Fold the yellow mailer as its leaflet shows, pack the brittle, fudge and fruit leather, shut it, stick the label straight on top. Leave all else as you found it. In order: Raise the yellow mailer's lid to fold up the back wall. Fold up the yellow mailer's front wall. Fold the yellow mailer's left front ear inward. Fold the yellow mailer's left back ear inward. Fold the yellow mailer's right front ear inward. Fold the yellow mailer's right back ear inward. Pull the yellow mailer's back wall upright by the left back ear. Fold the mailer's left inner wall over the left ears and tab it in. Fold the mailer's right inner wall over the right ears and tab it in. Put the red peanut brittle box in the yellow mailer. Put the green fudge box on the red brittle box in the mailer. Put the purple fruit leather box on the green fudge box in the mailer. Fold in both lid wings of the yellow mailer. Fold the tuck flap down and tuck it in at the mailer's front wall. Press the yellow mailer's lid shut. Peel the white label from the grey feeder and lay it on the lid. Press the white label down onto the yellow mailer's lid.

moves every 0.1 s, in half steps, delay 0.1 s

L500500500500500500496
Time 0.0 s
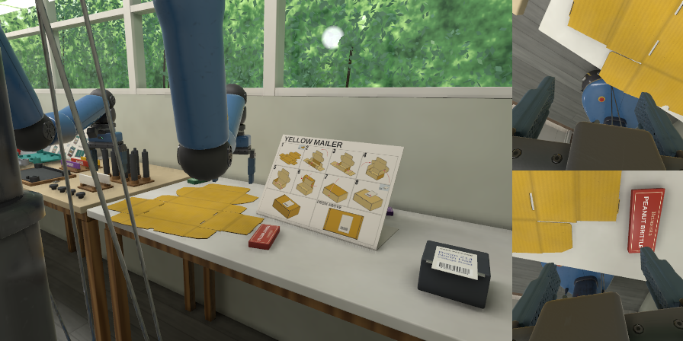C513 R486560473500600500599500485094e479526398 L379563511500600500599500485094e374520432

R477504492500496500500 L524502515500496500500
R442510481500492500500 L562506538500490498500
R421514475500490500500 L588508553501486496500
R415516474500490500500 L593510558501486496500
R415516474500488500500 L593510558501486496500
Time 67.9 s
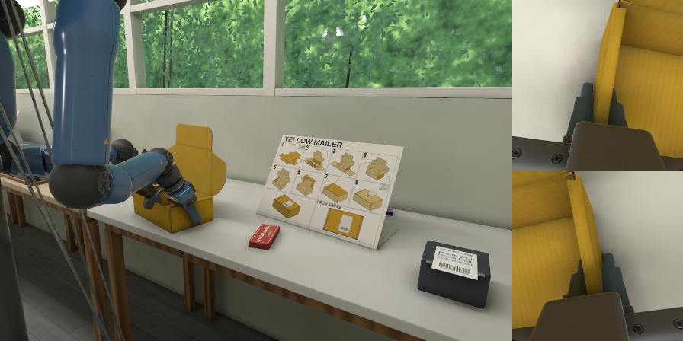C513 R454596489534588534571500429015e425538390 L412595529533587535572500430013e326540466

R505528505503500494540 L511532508501504496540
R505528505503500494540 L508528510503502496540
R505528505503500496540 L508528510505500497539
R505528505503500496540
R507526505503500494540
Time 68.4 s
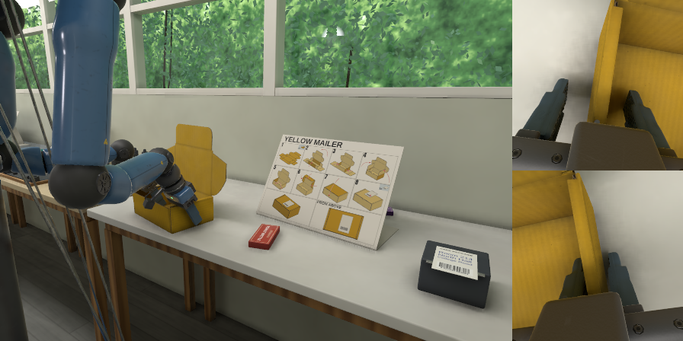C513 R454596489532588534571501430033e425538391 L412596529534588534571500429073e326540466

R508526503503502492536
hold
hold
hold
hold
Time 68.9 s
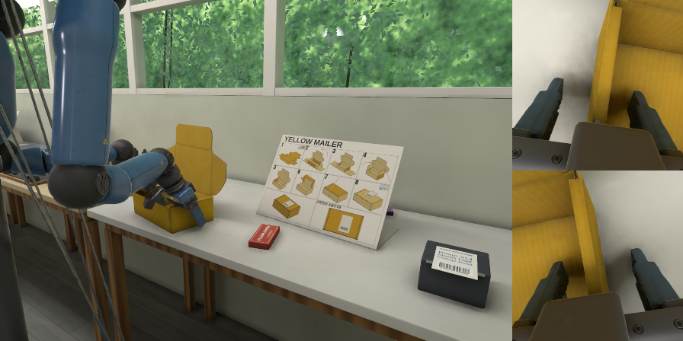C513 R454596489532588535572501430076e425538390 L412596529534588534570500429076e326540466

hold
R508524503 L508526512
R508520503 L508520512
R508508503 L508510512
R506492501 L504492509
R490458488 L489458492
R473422473 L473422473
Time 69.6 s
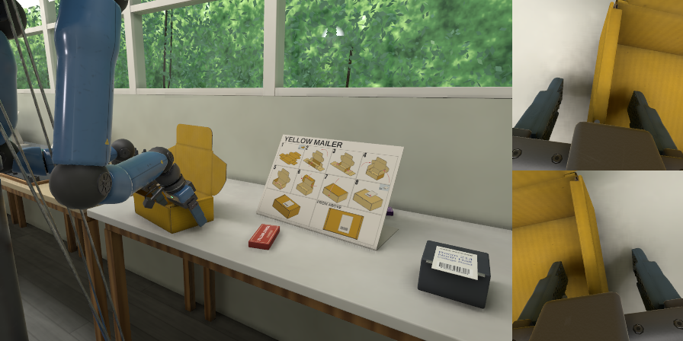C513 R454595488533588534571500430076e425538390 L413595529534587534571500429076e326541466

R463406459 L461406460
R463412459 L460410462
R478448476 L476446477
R495484495
hold
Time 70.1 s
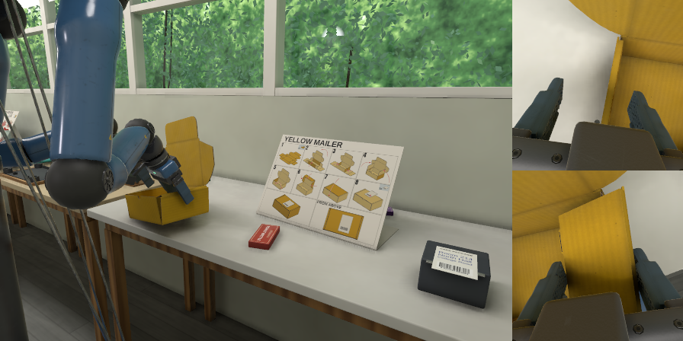C513 R446574480535586536571500429077e430534381 L404574521535586536571500429076e316538461

hold
L500500500
hold
R497500495
R495502495
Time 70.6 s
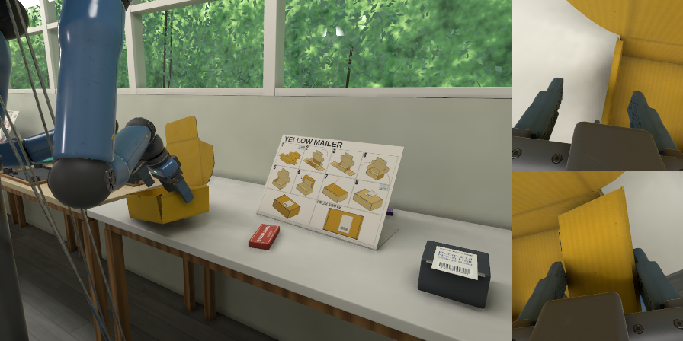C513 R447574481535587535571500429077e430534381 L405574522535587535571500429076e316538461

hold
hold
R500500498
R500500498
hold
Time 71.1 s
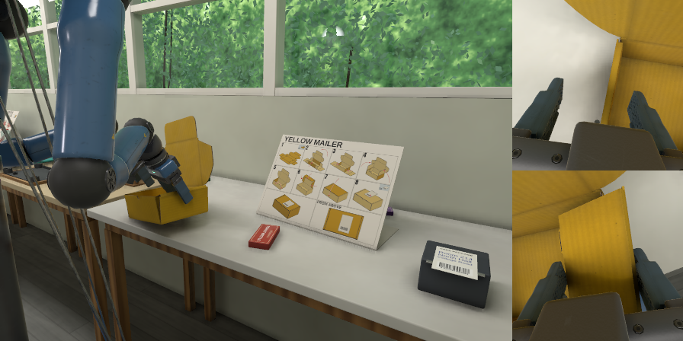C513 R446574480535587535571500429077e431534380 L405574521535587535571500429076e316538461

R507510507
R516524515
R521530520
R521530520
R516526515
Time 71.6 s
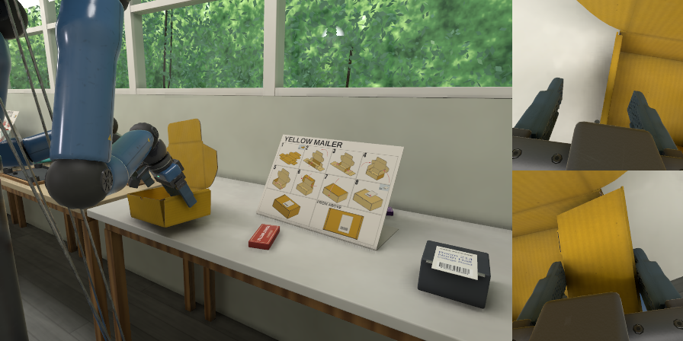C513 R449578483535587536571500429077e428535382 L405574521535587535571500429076e316538461

R510522510
R509520508
R509520508
R507522507
R507520507
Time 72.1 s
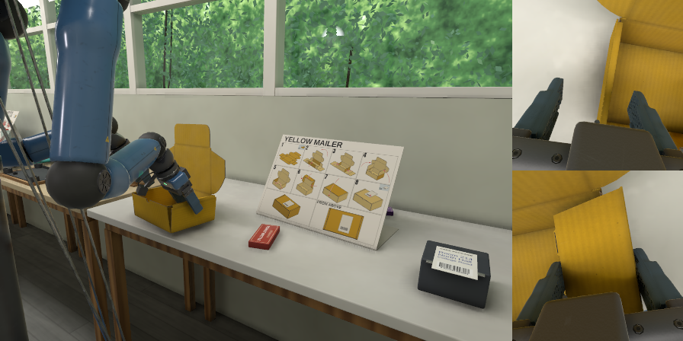C513 R452585486535587536571501429078e426536385 L405574521535587536571500429076e316538461

R506514503
hold
hold
R498502502498502500508
R493502505498502500516
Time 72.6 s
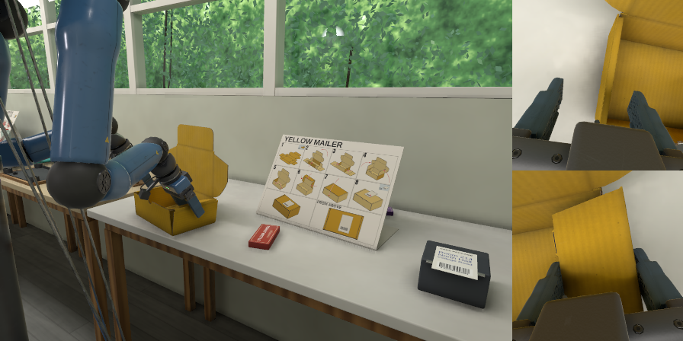C513 R453587487535587536571501429078e426537386 L405574521535587535571500429076e316538461

R493502507
R493502507500500502500
R493494503505492519500
R494484499510484536500
R497480495512482543500
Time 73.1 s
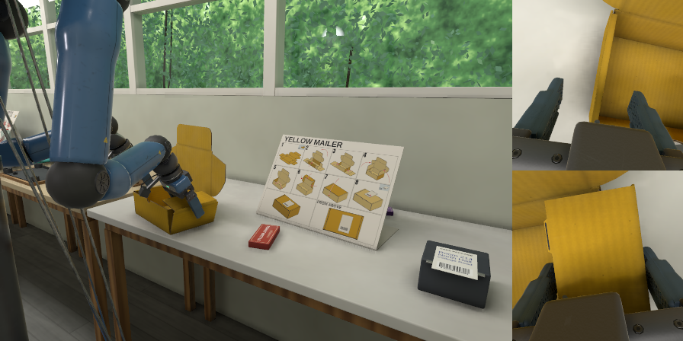C513 R451587488524589538573510432094e425537387 L405574522535587535571500429076e316538461

R497478495514484543500
R498478498516486544500
R500480498515486541500
R500488500509490526500
hold
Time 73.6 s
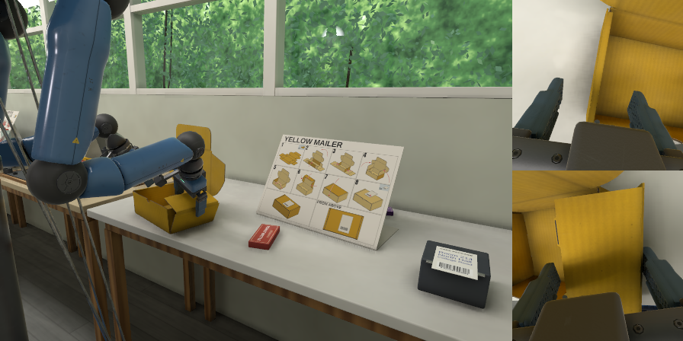C513 R451581487483584551570547446094e412537394 L405574521535587535571500429076e316538461

hold
R500498498500500500500
R500498500
hold
hold
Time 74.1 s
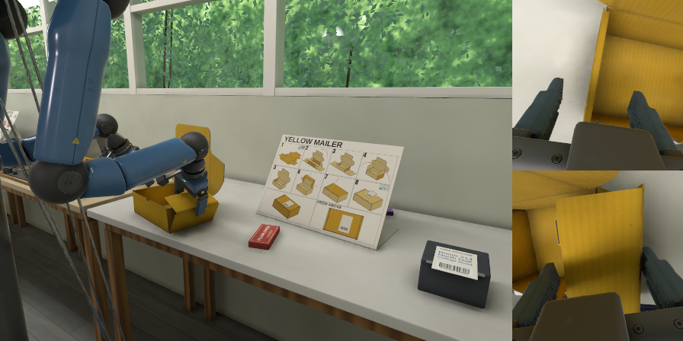C513 R451581487481584551570548447094e412537395 L405574521535587535571500429076e316538461

L513538519500504500460
L528578538500506500460
L535588541500502500460
L536582537500500500460
L522554522500500498460
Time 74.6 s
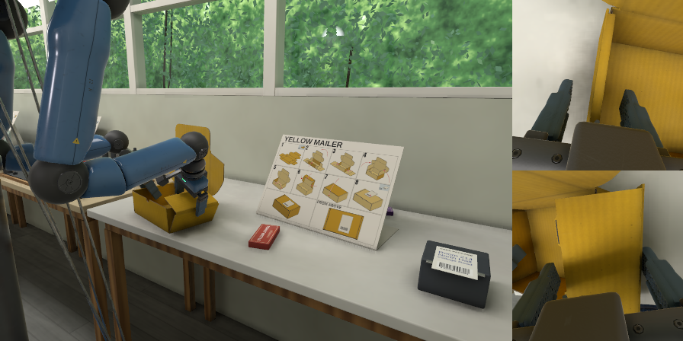C513 R451581487481584551570548447094e412537395 L411590529536587535569500428049e322540463

L507526507500500498466
R498500498 L500516498
R498500500 L498522498
R494498509
R490498521500502500500 L498524498
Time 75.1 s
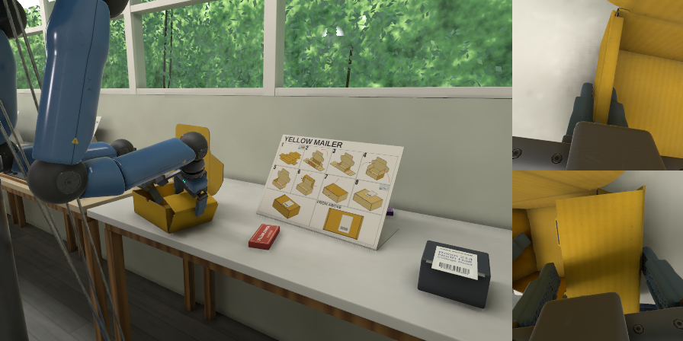C513 R450581487481584551570548447094e411537395 L413595531536586535569500428013e326540465

R487500524
R486502522500500500488
R489504516498500500500
R496506509496502497476
R501510504491502492500
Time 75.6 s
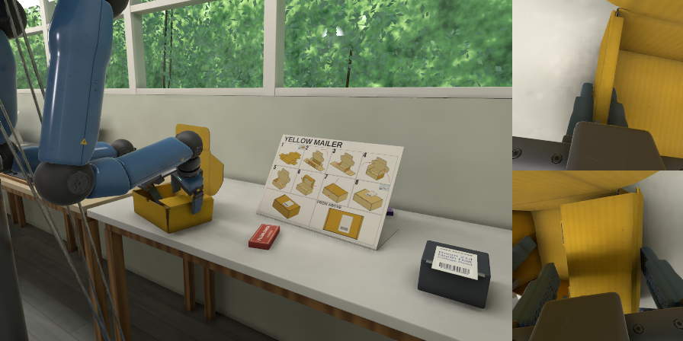C513 R447581492483585551570546445087e415538394 L413595531536586535569500428013e326540465

R506514501486504487481
R504518503482510474500
R501522504480512464488
R506524503483514458500
R508526501487514459490
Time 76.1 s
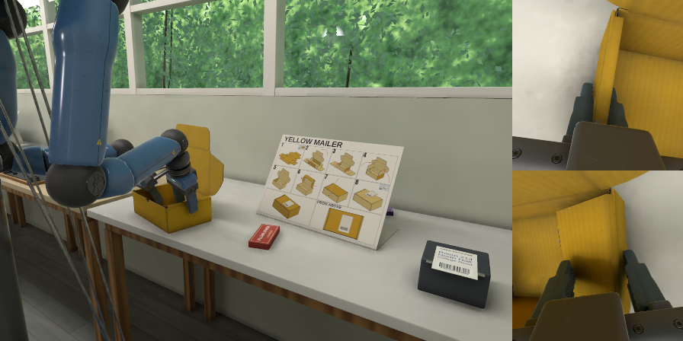C513 R448586491513592537573517433057e423538393 L413595531536586535569500428013e326540465

R508526499492512464487
R508528501498508475490
R508532503505504487500
R509532508505502493490
R509520504502500498487
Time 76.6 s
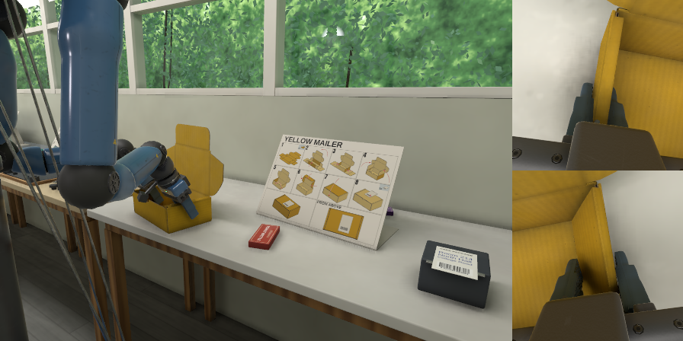C513 R451592490536587533569499428035e427538391 L413595531536586535569500428013e326540465

R506512503502500500490
R506508503500500500490
R506506503500500502490
R506504503500500502487
R506502503
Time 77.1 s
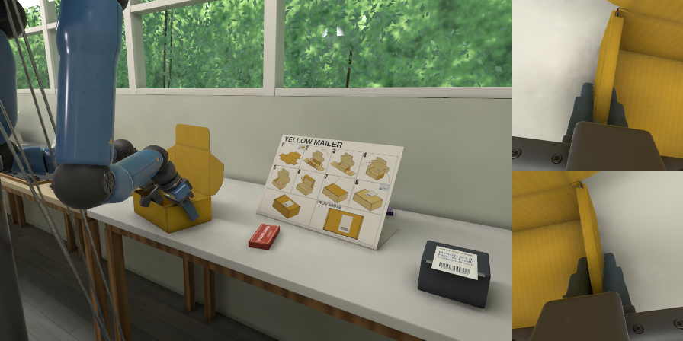C513 R453593488536587535569500428014e427537389 L413595531536586535569500428013e326540465

hold
hold
hold
hold
R501502504
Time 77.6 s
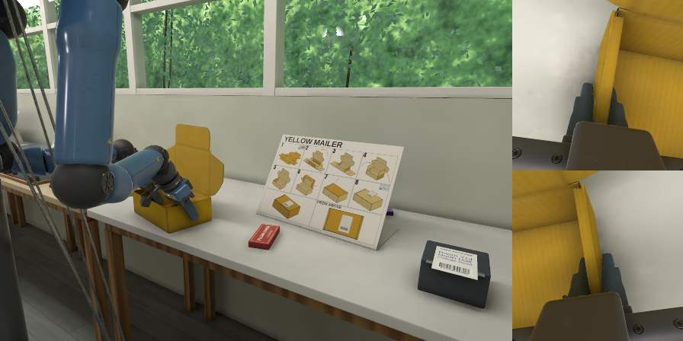C513 R453593488536587535570500428013e426537389 L413595531536586535570500428013e326540466

hold
R503504505
R505504507
R505508507
R505512507
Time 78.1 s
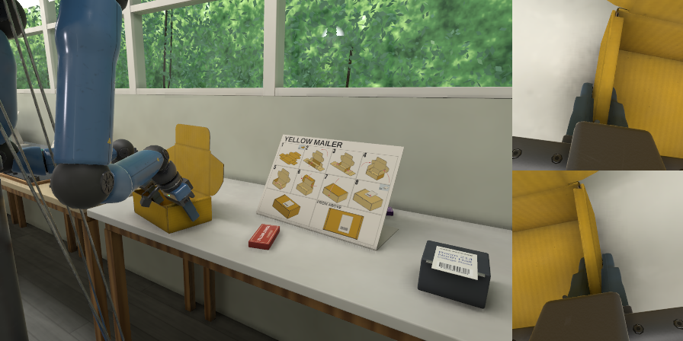C513 R453593489536587535570500428013e426537389 L413595531536586535570500428013e326540466

R505516505
R505522505
R505526505
R505532505
R505536505500502500509
R503538505
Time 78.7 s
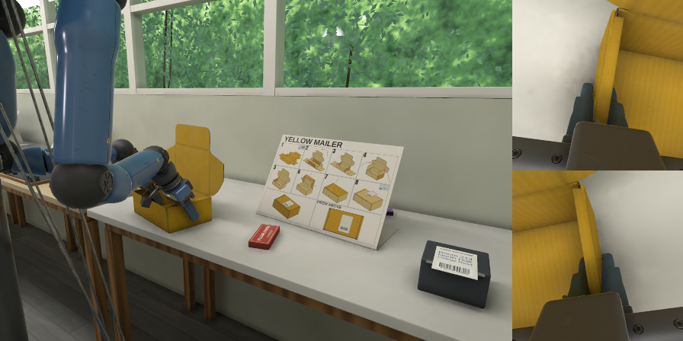C513 R453594489537586536570500428014e426537389 L413595531536586535570500428013e326540466

R503540505497500504500
R503544505
R503544505
hold
hold
